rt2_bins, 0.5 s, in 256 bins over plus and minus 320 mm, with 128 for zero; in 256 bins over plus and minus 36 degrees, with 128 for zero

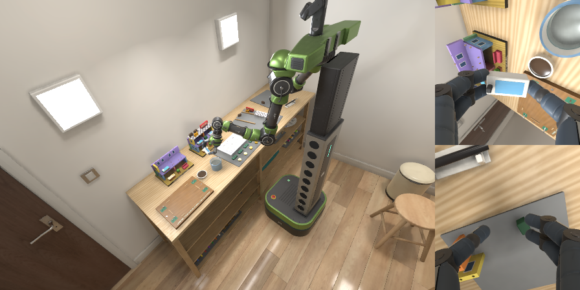R 578 -515 942, 0 0 -100, 33 94 0, 46, tips 0 -32 146, 12 31 147, -12 31 147. L 452 551 1041, 53 40 -75, -83 3 -56, 46, tips 0 32 145, 12 -31 146, -12 -32 146. Base. Camera -480 1119 2005, 62 -44 -65, -68 -72 -16

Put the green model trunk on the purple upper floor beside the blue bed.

0 128 128 128 128 128 128 162 128 128 128 128 128 128 128 128 128 128 128 128 128 128 128 191 128 128 128 128 128 128 128 128 128 128 128 145
